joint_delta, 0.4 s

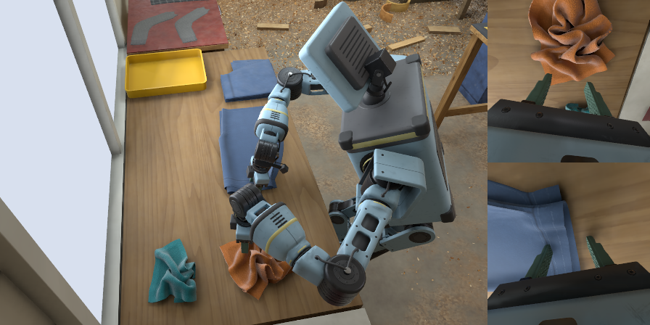R joints 116 -5 -102 84 -102 77 69, 466 109 18, 17 1 -99, -37 93 -5, 63. L joints 124 77 -89 114 -86 95 -136, 434 410 141, 0 0 -100, -12 99 0, 60. Torso joints 380. Base. Camera 307 1010 1198, 14 -64 -75, -98 -22 0

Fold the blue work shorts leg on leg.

R495498497494497496497500 L500499500498500500499500 B500500500
